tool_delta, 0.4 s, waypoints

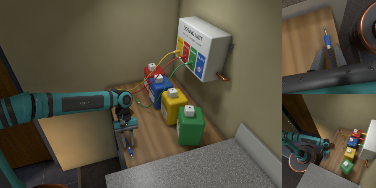R -75 758 582, 13 88 -45, -96 0 -27, 28. Camera 1630, -1 61 79, 100 2 0

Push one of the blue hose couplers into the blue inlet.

R496501515500500499500
